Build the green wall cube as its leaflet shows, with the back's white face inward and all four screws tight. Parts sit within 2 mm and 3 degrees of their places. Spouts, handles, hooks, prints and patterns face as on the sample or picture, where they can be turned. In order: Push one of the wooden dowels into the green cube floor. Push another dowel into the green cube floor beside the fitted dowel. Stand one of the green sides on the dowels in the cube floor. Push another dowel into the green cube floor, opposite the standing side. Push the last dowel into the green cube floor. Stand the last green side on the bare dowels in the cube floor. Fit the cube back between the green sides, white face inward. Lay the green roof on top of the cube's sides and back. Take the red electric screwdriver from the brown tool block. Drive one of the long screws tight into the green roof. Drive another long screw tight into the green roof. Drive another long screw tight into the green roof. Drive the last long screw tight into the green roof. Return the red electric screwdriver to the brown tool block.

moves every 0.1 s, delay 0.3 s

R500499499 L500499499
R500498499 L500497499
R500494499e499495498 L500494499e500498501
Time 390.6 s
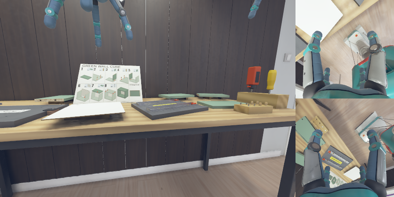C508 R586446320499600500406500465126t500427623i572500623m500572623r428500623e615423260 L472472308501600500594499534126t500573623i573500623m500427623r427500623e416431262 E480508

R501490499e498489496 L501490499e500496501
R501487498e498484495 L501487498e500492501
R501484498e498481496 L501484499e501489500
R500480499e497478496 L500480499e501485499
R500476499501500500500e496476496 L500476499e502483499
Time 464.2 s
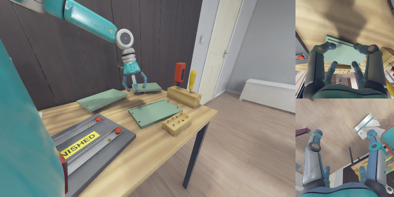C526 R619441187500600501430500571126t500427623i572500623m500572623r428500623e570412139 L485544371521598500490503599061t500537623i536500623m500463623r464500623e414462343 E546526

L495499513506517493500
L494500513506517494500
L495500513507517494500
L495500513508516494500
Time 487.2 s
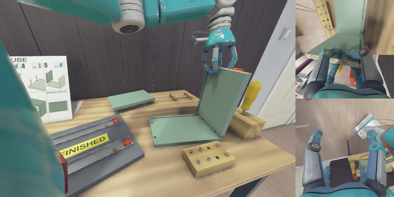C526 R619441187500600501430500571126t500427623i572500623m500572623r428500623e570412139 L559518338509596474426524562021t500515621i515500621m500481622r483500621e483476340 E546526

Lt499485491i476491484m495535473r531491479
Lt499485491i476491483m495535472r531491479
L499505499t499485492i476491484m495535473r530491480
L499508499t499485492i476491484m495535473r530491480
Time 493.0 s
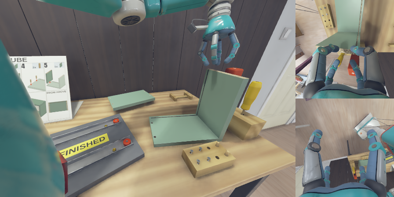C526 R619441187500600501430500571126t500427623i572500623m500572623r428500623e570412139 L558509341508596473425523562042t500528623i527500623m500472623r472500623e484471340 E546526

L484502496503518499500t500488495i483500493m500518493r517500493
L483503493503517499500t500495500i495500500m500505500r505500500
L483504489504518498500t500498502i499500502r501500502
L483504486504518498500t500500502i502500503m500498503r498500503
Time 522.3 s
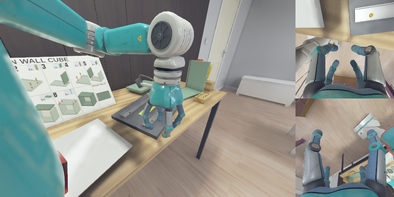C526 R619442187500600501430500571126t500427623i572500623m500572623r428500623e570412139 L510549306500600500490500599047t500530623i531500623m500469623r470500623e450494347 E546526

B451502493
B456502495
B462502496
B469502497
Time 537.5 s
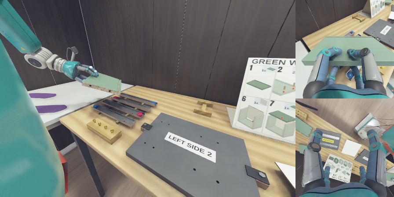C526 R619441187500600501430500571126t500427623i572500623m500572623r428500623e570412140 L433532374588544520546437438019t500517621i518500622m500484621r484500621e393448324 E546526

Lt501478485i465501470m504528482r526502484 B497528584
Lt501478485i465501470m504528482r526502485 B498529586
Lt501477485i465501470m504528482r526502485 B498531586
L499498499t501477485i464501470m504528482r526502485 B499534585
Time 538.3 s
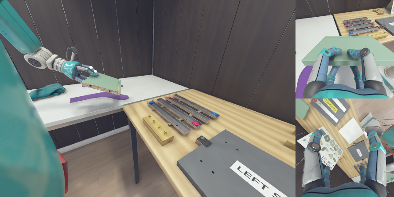C526 R619441188500600501430500571126t500427623i572500623m500572623r428500623e572411142 L433532374588544520546436438019t500517621i518500622m500484622r484500621e390448321 E546526

Lt501478485i465501470m505528482r526502484 B508541571
R500499500 L502498501t501478485i465501470m505528482r526502485 B507541567
Li465501469m505528482r525502484 B506543565
Lt501478485i465501470m505528483r525502485 B506545562
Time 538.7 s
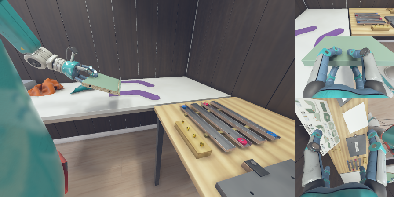C526 R619441188500600501430500571126t500427623i572500623m500572623r428500623e570411140 L433532374588544520546436438019t500517621i518500622m500484622r484500621e393448324 E546526

Lt501478485i465501470m505528483r525502485 B505546562
Lt501478485i465501470m505528483r525502485 B504546562
Lt501478485i464501469m505528483r525502485 B503548559
Lt501478485i464501468m505528482r525502485 B503550555
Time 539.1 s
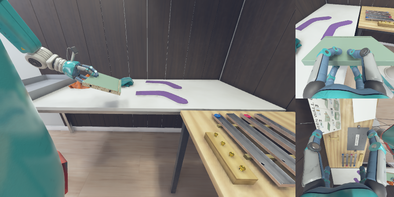C526 R619441187500600501430500571126t500427623i572500623m500572623r428500623e570411140 L433532375588544520546437438019t500517621i518500622m500484622r484500621e393448324 E546526

Lt501478485i464501468m505528482r525502485 B503551554
Lt501478485i465501469m505528482r525502485 B502552553
Lt501478485i465501469m505528482r525502485 B502554549
Lt501478484i465501469m505528482r525502485 B502556545
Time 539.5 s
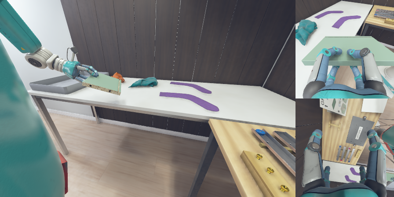C526 R619441188500600501430500571126t500427623i572500623m500572623r428500623e570411140 L433532375588544520546437438019t500517621i518500622m500484622r484500621e393448324 E546526

L500499501t501478484i465501469m505528482r525502485 B501557543
Lt501478484i465501469m505528482r525502485 B500558540
R500499498 Lt501478485i465501469m505528483r525502485 B500559535
Lt501478485i465501469m505528483r525502486 B500560532
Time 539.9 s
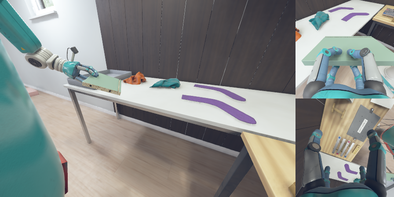C526 R619441188500600501430500571126t500427623i572500623m500572623r428500623e570411140 L433532375588544520546436438019t500517621i518500622m500484622r484500621e393448324 E546526

L501499501t501478485i465501469m505528483r525502486 B499561529
Lt501478485i465501469m505528483r525502486 B499562525
R499499498 Lt501478485i465501469m505528483r525502485 B498563519
Lt501478485i465501469m505528483r525502485 B497564516
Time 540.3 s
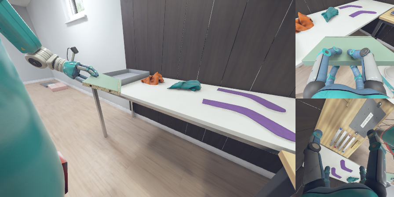C526 R619441187500600501430500571126t500427623i572500623m500572623r428500623e570411140 L433532375588544520546436438019t500517621i518500622m500484622r484500621e393448324 E546526

Lt501478485i465501469m505528483r525502485 B497565516
R499499498 Lt501478485i465501469m505528483r525502486 B496565519
Lt501478485i465501469m505528483r525502486 B497567508
Lt501478485i465501469m505528483r525502486 B496567508
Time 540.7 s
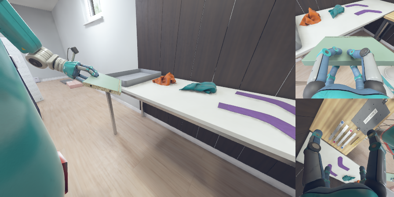C526 R619441187500600500430500571126t500427623i572500623m500572623r428500623e569411139 L434532375588544520546436438019t500516621i518500622m500484622r484500621e393448324 E546526

Lt501478485i465501469m505528483r525502485 B496567511
Lt501478485i465501469m505528483r525502485 B496567515
Lt501478485i465501468m505528482r525502485 B497566522
Lt501478485i465501468m505528482r525502485 B498567517
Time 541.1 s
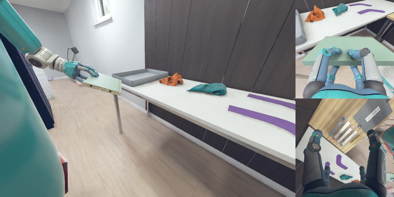C526 R619441187500600500430500571126t500427623i572500623m500572623r428500623e569411139 L433532375587544520546436438019t500516621i518500622m500484622r484500622e393448324 E546526

Lt501478485i465501468m505528482r525502485 B497567501
R500499499 Lt501478485i465501469m506528483r525502486 B492567491
L501496499t501478485i465501469m506528483r525502486 B485566509
Lt501478485i465501468m506528482r525502485 B482564522
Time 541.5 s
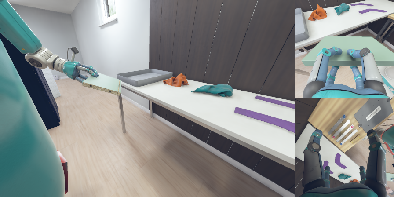C526 R619441187500600501430500571126t500427623i572500623m500572623r428500623e570412140 L433532375587544520546437438019t500516621i518500622m500484622r484500622e393448324 E546526

Lt501478485i465501468m506528482r525502485 B479563523
Lt501478485i465501468m506528482r525502485 B475563523
Lt501478485i465501468m506528482r525502485 B470562523
Lt501478485i465501468m506528482r525502485 B465562523
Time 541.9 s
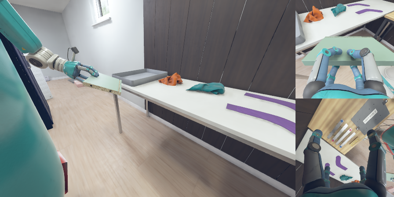C526 R619441187500600501430500571126t500427623i572500623m500572623r428500623e570412140 L433532375588544520546436438019t500516621i518500622m500484622r484500622e393448324 E546526

R498498498 L498498498t501478485i465501468m506528482r525502485 B461561523
Lt501478485i465501468m506528482r525502485 B457560523
Lt501478485i465501468m506528482r525502485 B453559523
Lt501478485i465501468m506528482r524502485 B450558523
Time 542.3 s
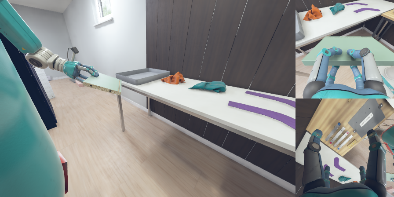C526 R619441187500600501430500571126t500427623i572500623m500572623r428500623e569411139 L433532375588544520546436438019t500516621i518500622m500484622r484500622e393448324 E546526

Lt501478485i465501468m506528482r524502485 B446557523
Lt501478485i465501468m506528483r524502486 B442556523
Lt501478485i465501468m506528483r524502486 B439555523
Lt501478485i465501468m506528483r524502486 B436554523
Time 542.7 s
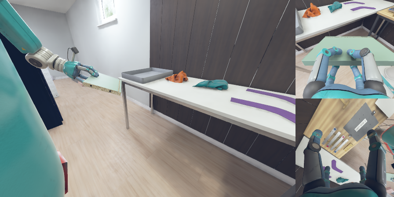C526 R619441187500600501430500571126t500427623i572500623m500572623r428500623e569411139 L433532375588544520546436438019t500516621i518500622m500484622r484500622e393448324 E546526

Lt501478485i465501468m506528483r524502486 B435553523
Lt501478485i465501468m506528483r524502486 B433552523
Lt501478485i465501468m506528483r524502486 B429551523
Lt501478485i465501468m506528483r524502486 B427549523
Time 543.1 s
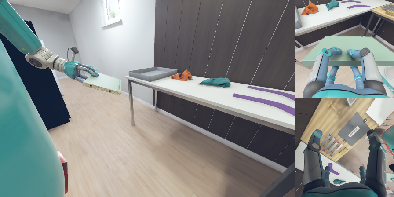C526 R619441187500600501430500571126t500427623i572500623m500572623r428500623e570411139 L433532375588544520546436438019t500516621i518500622m500484622r484500622e393448324 E546526

Lt501478485i465501468m506528483r524502486 B427548523
Lt501478485i465501468m506528483r524502486 B426547523
Lt501478485i465501468m506528483r524502486 B424546523
Lt501478485i465501468m506528483r524502486 B422544523
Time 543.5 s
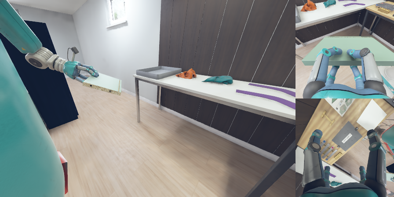C526 R619441187500600501430500571126t500427623i572500623m500572623r428500623e570411139 L433532375588544520546436438019t500516621i518500622m500484622r484500622e393448324 E546526

R498498497 Lt501478485i465501468m506528483r524502486 B423543523
Lt501478485i465501468m506528483r524502486 B423542523
L501498500t501478485i465501468m506528483r524502486 B423540523
Lt501478485i465501468m506528483r524502486 B423539523
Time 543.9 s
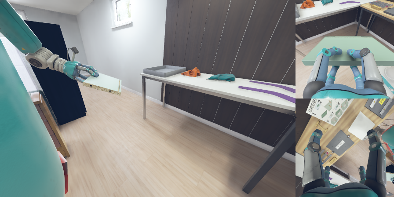C526 R619441187500600501430500571126t500427623i572500623m500572623r428500623e570411139 L433532375588544520546436438019t500516621i518500622m500484622r484500622e393448324 E546526

Lt501478485i465501468m506528483r524502486 B424538523
Lt501478485i465501468m506528483r524502486 B425536523
Lt501478485i465501468m506528483r524502486 B426535523
Lt501478485i465501468m506528483r524502486 B428534523
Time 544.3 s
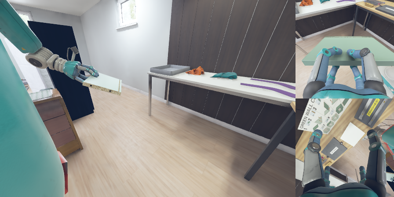C526 R619441187500600501430500571126t500427623i572500623m500572623r428500623e567411136 L433532375588544520546436438019t500516621i518500622m500484622r484500622e390448321 E546526

Lt501478485i465501467m506528483r524502486 B429533523
Lt501478485i464501467m506528483r524502486 B431531523
Lt501478485i464501467m506528483r524502486 B433530523
Lt501478485i464501467m506528483r524502486 B436529523
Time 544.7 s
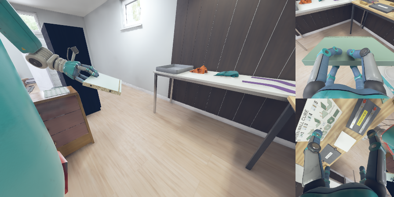C526 R619441187500600501430500571126t500427623i572500623m500572623r428500623e570411139 L433532375588544520546436438019t500516621i518500622m500484622r484500622e393448324 E546526

Lt501478485i464501467m506528483r524502486 B439528523
Lt501478485i464501467m506528483r524502486 B441527523
R501499500 Lt501478485i464501467m506528483r524502486 B444526523
Lt501478485i464501467m506528483r524502486 B448525523
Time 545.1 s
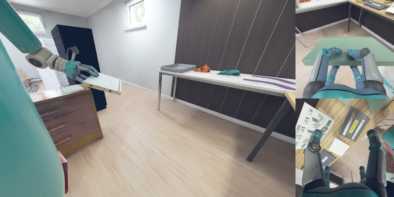C526 R619441187500600501430500571126t500427623i572500623m500572623r428500623e570411140 L434532375588544520546436438019t500516621i518500622m500484622r484500622e393448324 E546526

Lt501478485i464501467m506528483r524502486 B452525523
Lt501478485i464501467m507528483r524502486 B455524524
Lt501478485i464501467m507528483r524502486 B459523524
Lt501478485i464501467m507528483r524502486 B462523524
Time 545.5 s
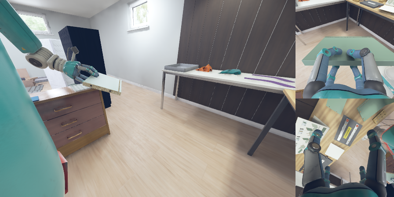C526 R619441187500600501430500571126t500427623i572500623m500572623r428500623e570411140 L434532375588544520546436438019t500516621i518500622m500484622r484500622e393448324 E546526

L500498499t501478485i464501467m507528483r523502486 B467522524
Lt501478485i464501467m507528483r523502486 B472522524
Lt501478486i464501467m507528483r523502487 B476521524
Lt501478486i464501467m507528483r523502487 B480521524
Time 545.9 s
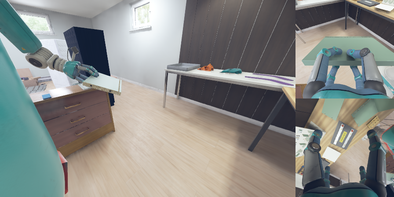C526 R619441187500600501430500571126t500427623i572500623m500572623r428500623e570411140 L434532375588544520546436438019t500516621i518500622m500484622r484500622e393448324 E546526

Lt501478485i464501467m507528483r523502487 B484521524
Lt501478485i464501467m507528483r523502487 B489521524
Lt501478485i464501467m507528483r523502487 B494521524
Lt501478485i464501467m507528483r523501487 B498521517
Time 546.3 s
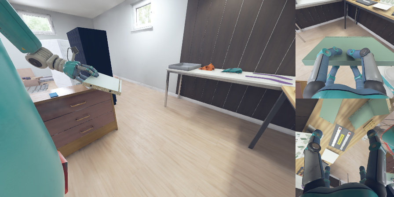C526 R619441187500600501430500571126t500427623i572500623m500572623r428500623e570411140 L434532375588544520546436438019t500516621i518500622m500484622r484500622e393448324 E546526

Lt501478485i464501467m507528483r523501487 B500521499
R501499498 L502498500t501478485i464501467m507528483r523501487 B500521477
R499499497 Lt501478485i464501467m507528483r523501487 B500521457
R498499497 L501498500t501478485i464501467m507527483r523501487 B500520445
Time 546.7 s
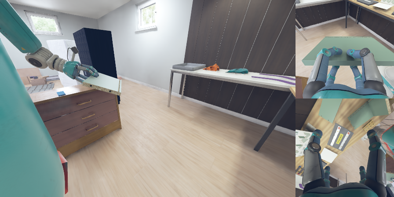C526 R619441187500600501430500571126t500427623i572500623m500572623r428500623e570411139 L433532375588544520546436438019t500516621i518500622m500484622r484500622e393448324 E546526

L501499500t501478485i464501467m507527483r523501487 B499519436
R501499499 L502498501t501478485i464501467m507527483r523501487 B499519428
Lt501478485i464501466m507527483r523501487 B499517427
R500499499 L499499499t501478485i464501466m507527483r523501487 B500515429
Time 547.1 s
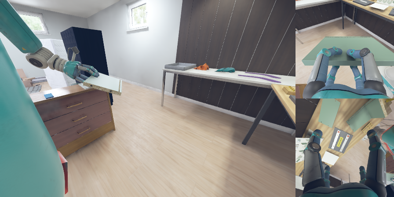C526 R619441187500600501430500571126t500427623i572500623m500572623r428500623e570412139 L434532375588544520546436438019t500516621i518500622m500484622r484500622e393448324 E546526

Lt501478485i464501466m507527483r523501487 B499514428
Lt501478485i464501466m507527483r523501487 B499513431
Lt501478485i464501466m507527483r523501487 B499512441
Lt501478485i464501466m507527483r523501487 B498510454
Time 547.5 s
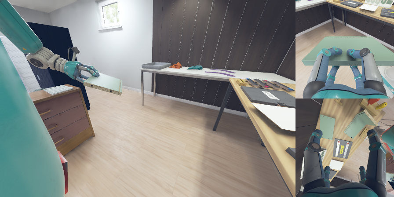C526 R619441186500600501430500571126t500427623i572500623m500572623r428500623e570412139 L434532375588544520546436438019t500516621i518500622m500484622r484500622e393448324 E546526

Lt501478485i464501466m507527483r523501487 B498509464
R500499500 L499498499t501478485i464501466m507527483r523501487 B498508480
Lt501479485i464501466m507527483r523501487
R500498501 L498498499t501479485i464501466m507527483r523501487
